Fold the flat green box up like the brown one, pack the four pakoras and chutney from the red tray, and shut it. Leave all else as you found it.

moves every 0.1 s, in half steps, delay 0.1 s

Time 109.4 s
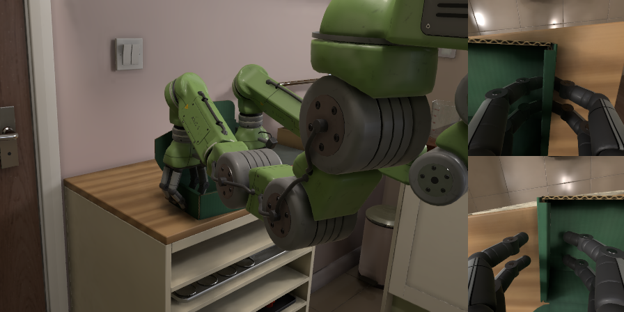C517 R513605547505600504423507436045t519470646i518531646m482531647r482469647e567561495 L474608516500600501423500436004t518511644i518491644m482490644r482510644e508569450

B508439540
B508437541
B508436542
B508436542
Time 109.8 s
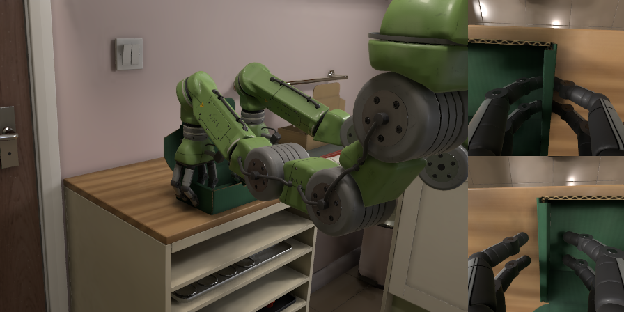C517 R514605560505600505433507426045t519470646i518531646m482531647r482469647e576561517 L481608524500600500432500426004t518511644i518491644m482490644r482510644e524569463

B508437541
B507439539
B507444537
B507448534
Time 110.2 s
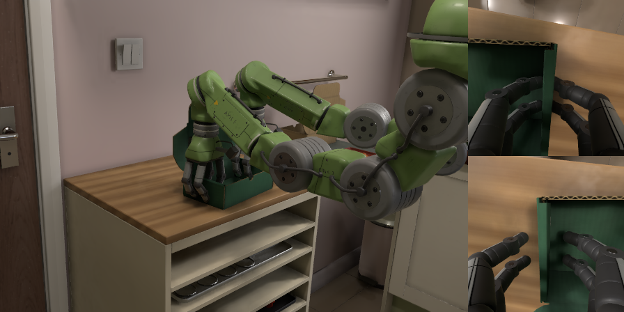C517 R515605569504600505441507420045t519470646i518531646m482531647r482469647e579561531 L485609530499600500441500419004t518511644i518491644m482490644r482510644e533569473

B506453530
B504459526
B503467522
B503475517
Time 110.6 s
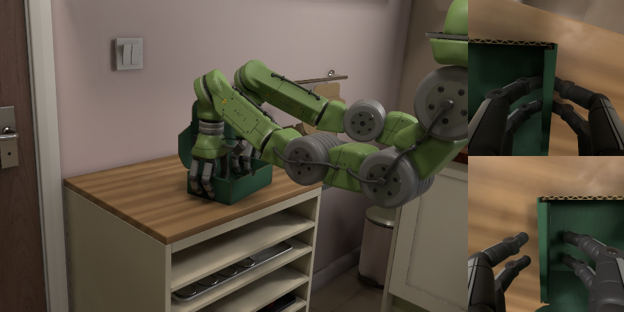C517 R513605578504600506448507415045t519470646i518531646m482531647r482469647e582561546 L487609535499600500448500414004t518511644i518491644m482490644r482510644e541569483

B502482511
B501490506
hold
hold
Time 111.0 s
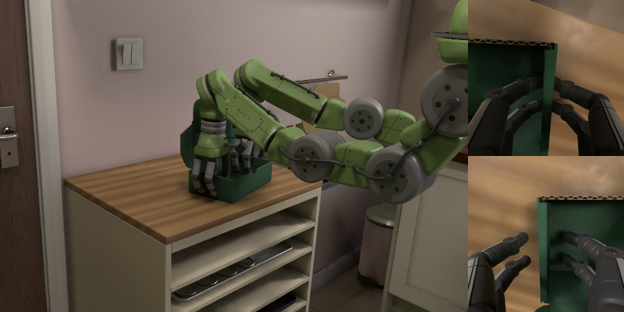C517 R513605580503600506451507413045t519470646i518531646m482531647r482469647e582561552 L488609537499600500451500413004t518511644i518491644m482490644r482510644e544569488

hold
hold
hold
hold
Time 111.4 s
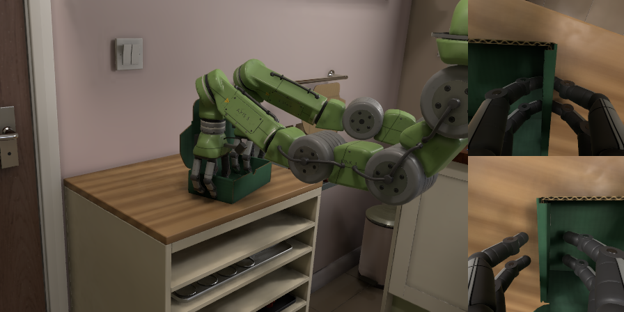C517 R513605579503600506451507413045t519470646i518531646m482531647r482469647e582561552 L488608537500600500451500413004t518511644i518491644m482490644r482510644e544569488

Lt500493497i500511495m500511495r500489495
L503500497t500499500i500501500m500501500r500499500
Lt500501500i500499500m500499500r500501500
Lt500502500i500499500m500499500r500501500
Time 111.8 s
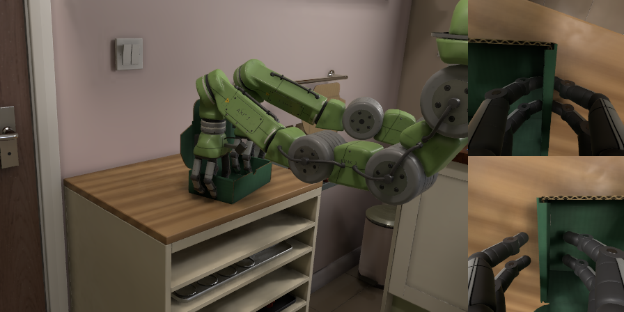C517 R513605580503600506451507413045t519470646i518531646m482531647r482469647e582561552 L488609537499600500451500413006t518512645i518490644m482489644r482511644e544569488

Lt500502500i500498500m500499500r500502500
L501500499t500503500i500498500m500498500r500502500
Lt500506501i500492501m500493501r500507501
Lt500506501i500492501m500491501r500508501
Lt500505502i500492502m500493502r500507502
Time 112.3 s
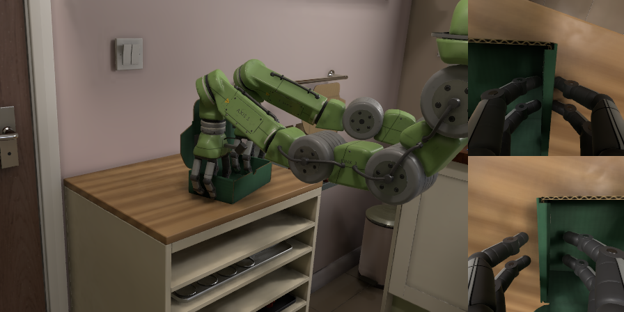C517 R513605580503600506451507413045t519470646i518531646m482531647r482469647e582561552 L488609537500600500451500413016t518517645i518485645m482485645r482516645e544569488

Lt500503501m500495501
L503496497m500498501r500502501
Lt500501500
Lt500501500i500499500r500501500
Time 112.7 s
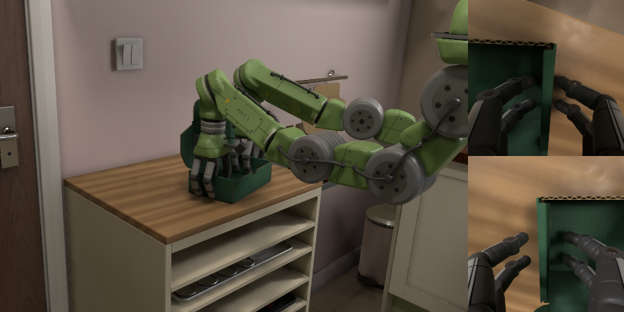C517 R513605580503600506451507413045t519470646i518531646m482531647r482469647e582561552 L488609537499600500451500413026t518521647i518479646m482479646r482521646e544569488

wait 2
R501496499 L504494498
R501488499e496490502 L504488498e499484501
R503476497e497478500 L501478499e499472501
R504466498e499468501 L501466499e497464503
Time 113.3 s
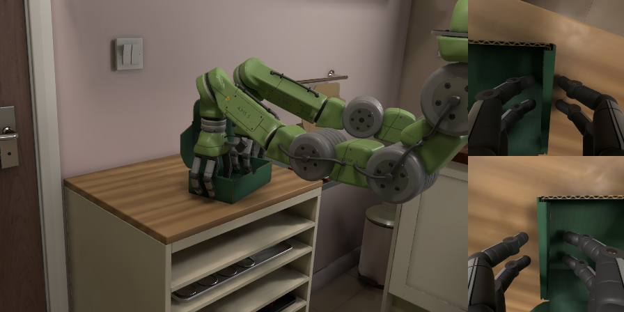C517 R513603580503600506451507413045t519470646i518531646m482531647r482469647e582561552 L488607537500600500451500413028t518522647i518478646m482478646r482522646e544568488

R504458498e496458502 L503456497e497458503
R501448499e496450502 L503448497e497452503
R501440499e494446503 L503442497e497446503
R501446499e496448502 L501444499e497448503
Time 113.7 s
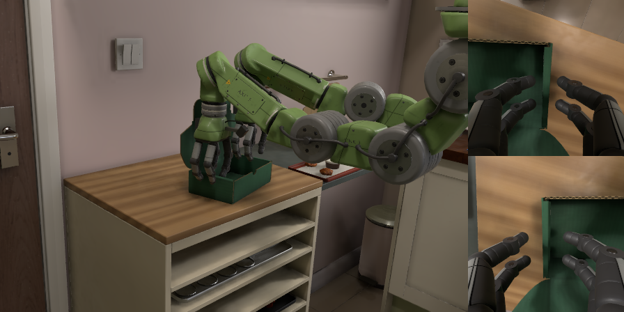C517 R513593580503600506451507413045t519470646i518531646m482531647r482469647e582552552 L488597537499600500451500413028t518522647i518478646m482478646r482522646e544558488

R503450500e496452502 L503450500e497452503
R503454500e496454502 L503454500e497454503
R501454499e496456502 L501456499e497456503
R503456497e496458502 L503456497e496456502
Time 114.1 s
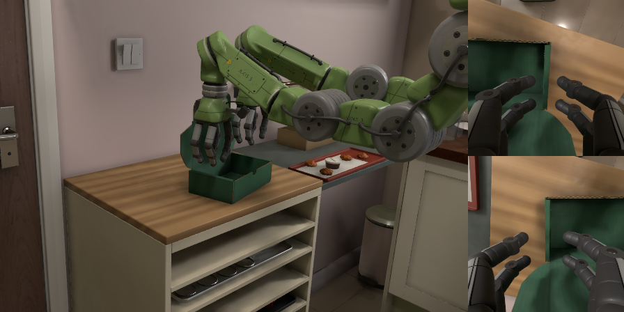C517 R513583580503600506451507413045t519470646i518531646m482531647r482469647e582541552 L488586537499600500451500413028t518522647i518478646m482478646r482522646e544548488

R503456497e496456502 L503456497e499456501
R503456497e496456502 L503456497e497456503
R501456499e496458502 L501456499e497458503
R503458500e496460502 L503458500e497460503
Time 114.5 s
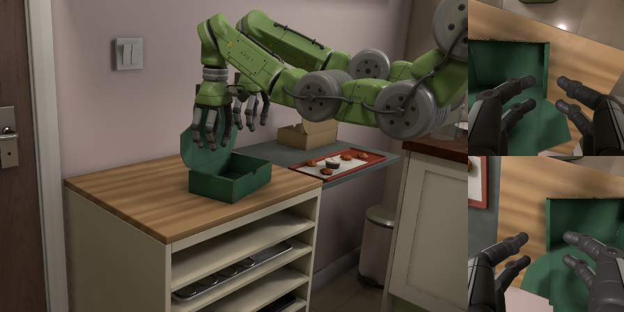C517 R513573580503600506451507413045t519470646i518531646m482531647r482469647e582531552 L488577537499600500451500413028t518522647i518478646m482478646r482522646e544538488

R503460500e496460502 L503458500e497460503
R501458499e496460502 L503458497e497460503
R503458497e496460502 L503460497e497460500
R503458497e496460502 L503460497e497460503
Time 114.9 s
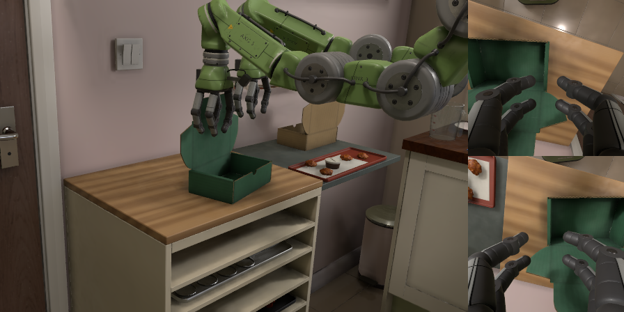C517 R513564580503600506451507413045t519470646i518531646m482531647r482469647e582522552 L488568537500600500451500413028t518522647i518478646m482478646r482522646e544529488

R503462497e496462502 L503460497e497462503
R503466500e496466502 L501464499e497464503
R503472500e496472502 L501472499e499468501
R501482499e499480501 L504484498e499480501
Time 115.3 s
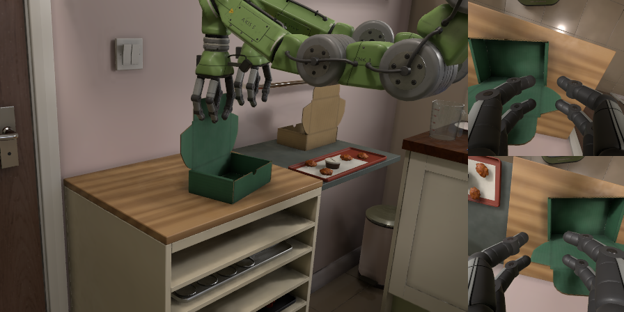C517 R513557580503600506451507413045t519470646i518531646m482531647r482469647e582514552 L488560537499600500451500413028t518522647i518478646m482478646r482522646e544521488

Re499490501 Le499492501
hold
L501496499
L501496499
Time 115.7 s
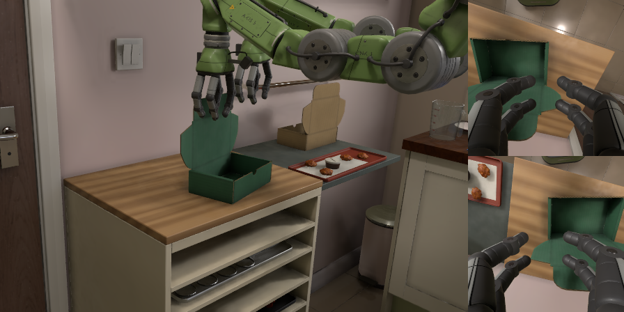C517 R513556580503600506451507413045t519470646i518531646m482531647r482469647e582512552 L488559537500600500451500413028t518522647i518478646m482478646r482522646e545519487

hold
R511512503i500500501 L501502487504500498500
R533550512499502501500 L498514462513500493500
R550582520t500501500i500498500m500497499r500502499 L494524442518502490500t500501500i500499500m500499500r500501500
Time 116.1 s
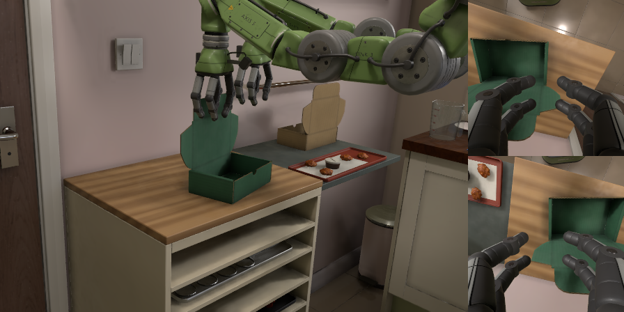C517 R514558580503600506451507413046t519470646i518531647m482531647r482469647e583513552 L488560535501600503451503413028t518522647i518478646m482478646r482522646e544519487

R560590524500502503500i500499500m500499500r500501500 L493528435522502488500
R566584527500504503500i500497499m500498499r500502499 L493530435522502488500
R570578531500504503500i500499500m500500501r500500501 L491530434521502487500
R574570535500502503500t500501500i500498500m500498500r500502500 L491530437521502487500
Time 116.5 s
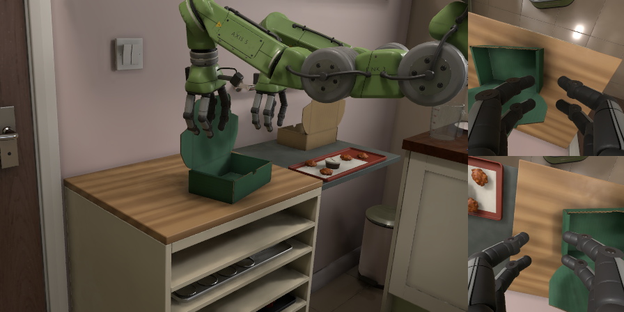C517 R527577586502600505448505414043t519470646i518530646m482529646r482471646e594527552 L486566522510598519451521416029t518523647i518477646m482478646r482523646e544526475

R579558536500502503500t500505500i500492499m500492499r500507499 L491530437521502487500
R582546539500504503500t500501500i500500501m500499500r500501500 L493524446518500490500
R586534540500504503500t500499500i500501500m500501500r500498500 L498512470511500494500
R590524542500504503500
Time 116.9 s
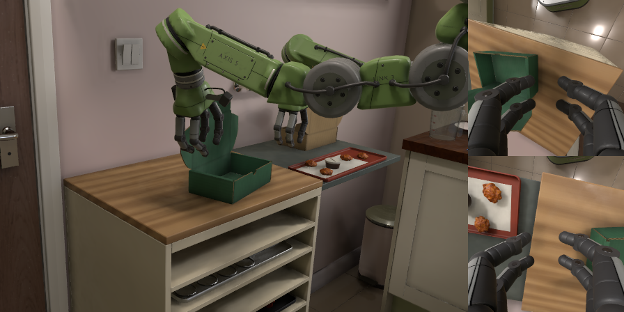C517 R547590595499600505446503416039t519472646i518527647m482527646r482473646e612539550 L484572510519592533453538421029t518523647i518477646m482478646r482523646e543531463

R596518544499504501500i500502500
R602516547499504501500
R602512547500506503500m500501500
R584506539
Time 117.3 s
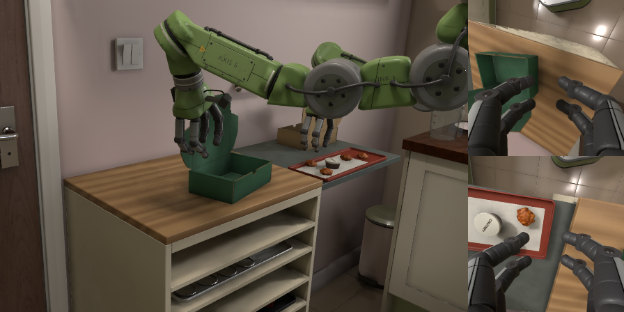C517 R565594604497600504444501417042t519471646i518529647m482528646r482471646e621542549 L484572510519593533452538421029t518523647i518477646m482478646r482523646e543531463

R546500519500502500500
R513498504
hold
hold
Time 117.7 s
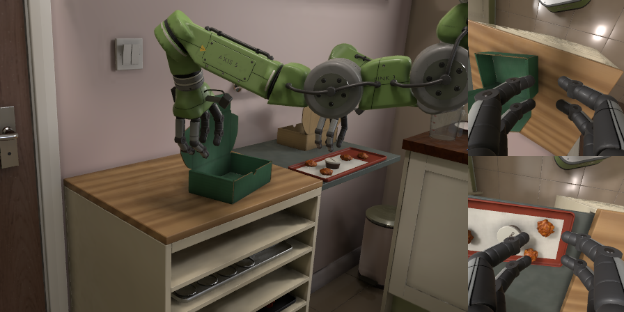C517 R574594608496600504443501418042t519471646i518529647m482529646r482471646e626543547 L484572510519593533452538421029t518523647i518477646m482478646r482523646e543531464

hold
hold
hold
R503496500
hold
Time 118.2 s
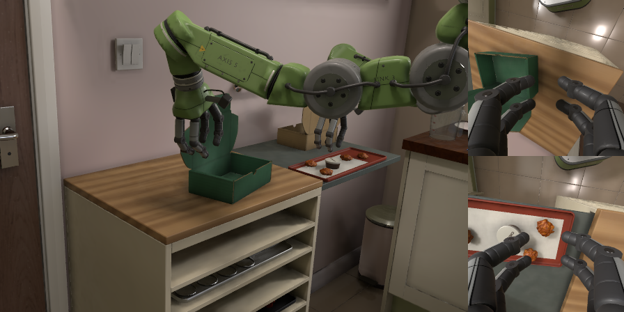C517 R574594608496600504443501418042t519471646i518529647m482529646r482471646e626543547 L484572510519593533452538421029t518523647i518477646m482478646r482523646e543531464

R501498499
hold
R501500499
R503518500
R503542500
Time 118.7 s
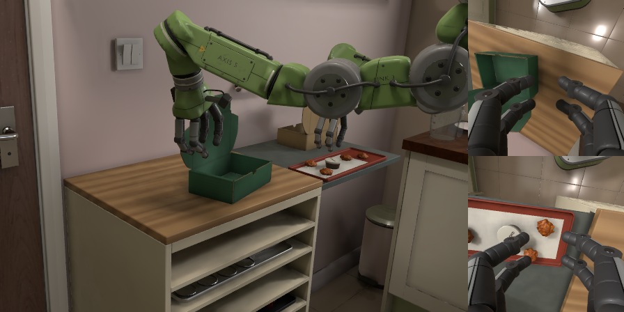C517 R574594608496600504443501418042t519471646i518529647m482529646r482471646e626543547 L484572510519593533452538421029t518523647i518477646m482478646r482523646e543531464

R501554501
R501552501
R503548500
R501544499
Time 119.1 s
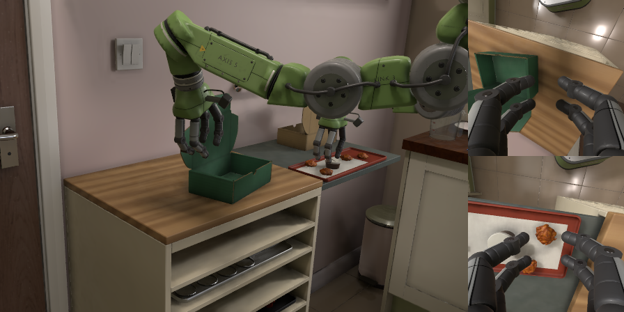C517 R574605608497600503443501418042t519471646i518529647m482529646r482471646e626547547 L484572510519593533452538421029t518523647i518477646m482478646r482523646e543531464

R503540497
R503534497
R501522499
hold
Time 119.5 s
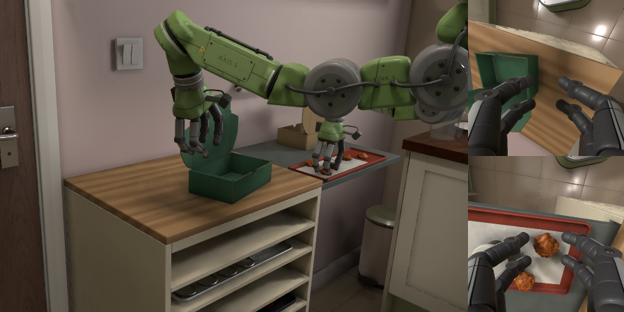C517 R574614608497600503443501418042t519471646i518529647m482529646r482471646e626549547 L484572510519593533452538421029t518523647i518477646m482478646r482523646e543531464

hold
Rt500501500i500499500m500499500r500501500
Rt500504500i500495500m500495500r500504500
hold
Rt500504500m500495500r500504500
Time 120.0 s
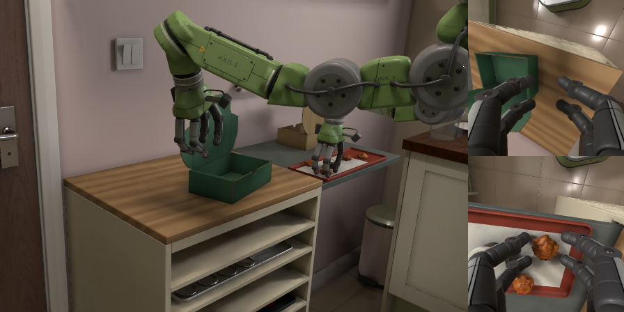C517 R574615608496600504443501418038t519473646i518527646m482527646r482473646e626550547 L484572510519593533452538421029t518523647i518477646m482478646r482523646e543531464

Rt500504500i500496500m500495500r500504500
Rt500504500i500496500m500495500r500504500
Rt500504500i500496500m500495500r500504500
Rt500504500i500496500m500495500r500504500
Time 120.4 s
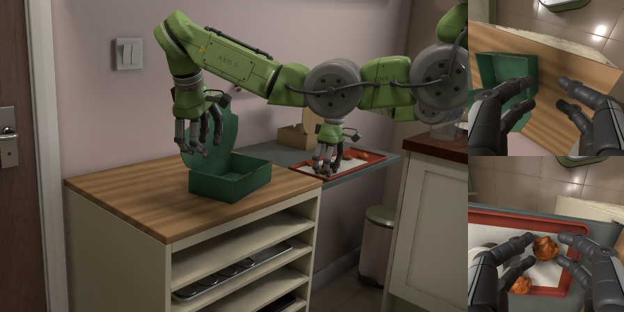C517 R574615608496600504443501418029t519478646i518523646m482521647r482477646e626550547 L484572510519593533452538421029t518523647i518477646m482478646r482523646e543531464

Rt500499500i500496500m500501500r500504500
Ri500496500m500501500r500504500
Ri500496500r500504500
Ri500496501r500504501
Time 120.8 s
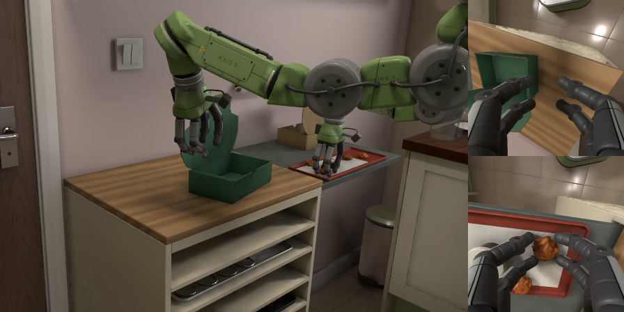C517 R574615608496600504443501418025t519477646i518519646m482521647r482481646e626550547 L484572510519593533452538421029t518523647i518477646m482478646r482523646e543531464

Rr500500501
Ri500496500r500499500
Ri500495500
Ri500495500
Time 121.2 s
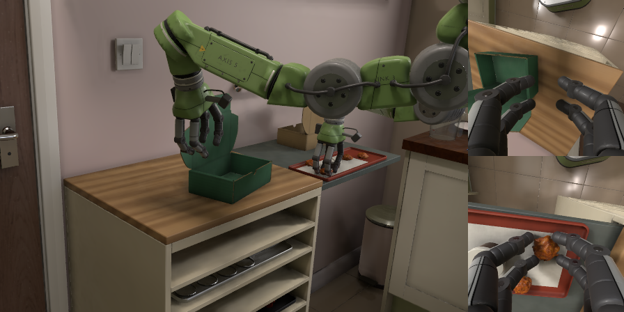C517 R574614608496600504443501418022t519477646i518516647m482522647r482482647e626550547 L484572510519593533452538421029t518523647i518477646m482478646r482523646e543531464

Ri500499500m500499500r500501500
Rt500504499i500496498m500494498r500507498
Rt500508498i500491496m500489496r500512496
Rt500510497i500487495m500486495r500514495
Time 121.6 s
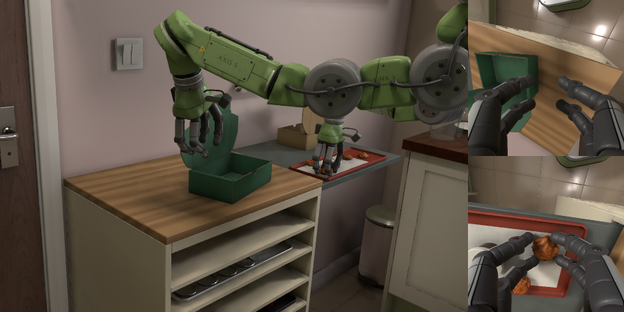C517 R574615608496600504443501418020t519478646i518514646m482520646r482483646e626550547 L484572510519593533452538421029t518523647i518477646m482478646r482523646e543531464

Rm500489496
R501488499i500487495m500488497r500512496
R501472499
R501450499
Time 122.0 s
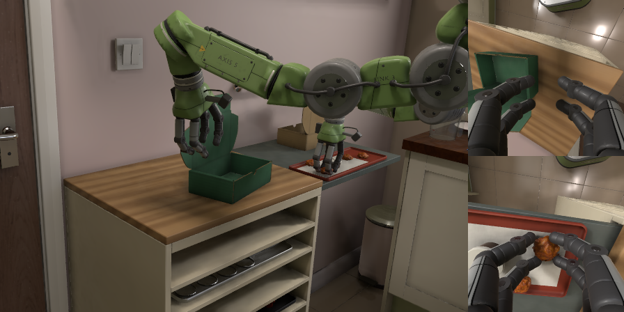C517 R574613608496600504443501418016t519480646i518512646m482517646r482486646e626549547 L484572510519593533452538421029t518523647i518477646m482478646r482523646e543531464

R500434500t500508498
R503450500
R503478500
hold
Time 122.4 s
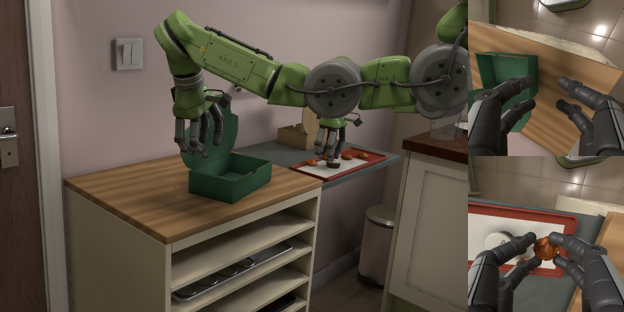C517 R574603608496600504443501418015t519480646i518511646m482517646r482486646e626546547 L484572510519593533452538421029t518523647i518477646m482478646r482523646e543530464

R500500500
R499498499
R475484479499498501500
R442466456496498504500
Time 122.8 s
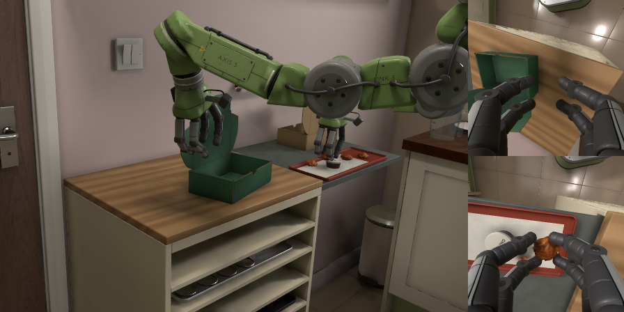C517 R573602608496600503443501418015t519481646i518511646m482517646r482486646e626546547 L484572510519593533452538421029t518523647i518477646m482478646r482523646e543531464

R424458444494498506500
R421460441494498506500
R418464441495498509500
R416468440495498509500
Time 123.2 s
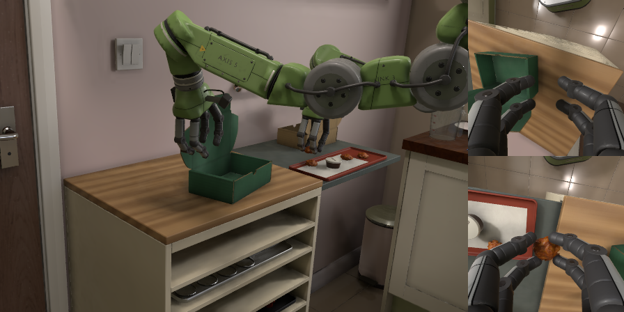C517 R556594596492600500444496417015t519481646i518511646m482517646r482486646e621542547 L484572510519593533452538421029t518523647i518477646m482478646r482523646e543531464

R419474440493498507500
R418482438493498507500
R416488440493498507500
R415494438495498509500
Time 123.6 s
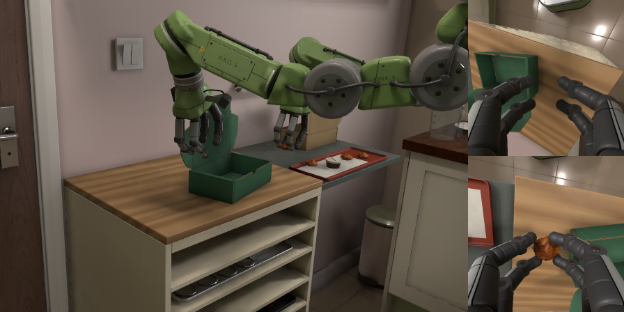C517 R537589583487599496446490417015t519481646i518511646m482517646r482486646e613539548 L484572510519593533452538421029t518523647i518477646m482478646r482523646e543531464

R416498437495498509500
R416500437495498509500
R416502437496498507500
R416502437496498507500
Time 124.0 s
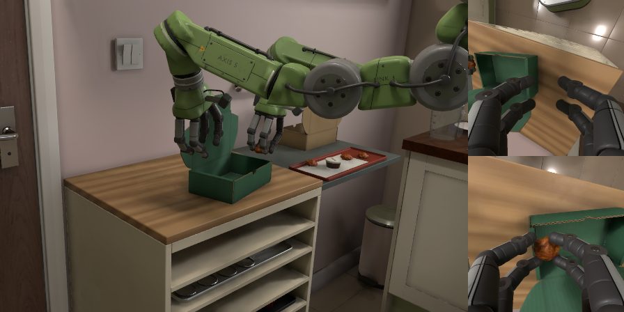C517 R518589570483598492447484416015t519481646i518511646m482517646r482486646e603536547 L484572510519593533452538421029t518523647i518477646m482478646r482523646e543531464

R418502438495498509500
R421504444495498509500
R432508455495500509500
R450514469496500507500
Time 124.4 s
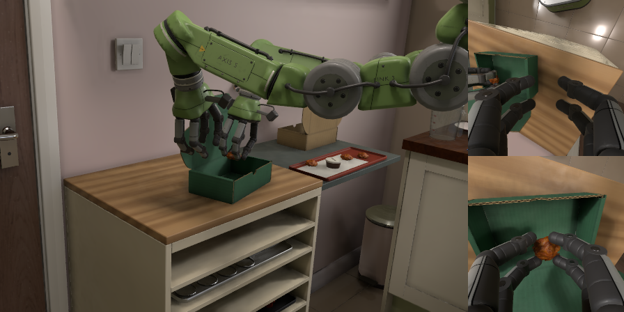C517 R500590556478597488450479416015t519481646i518511646m482517646r482486646e590533546 L484572510519593533452538421029t518523647i518477646m482478646r482523646e543531463

R466542481
R476574491
R486568498
R494540500500500503500
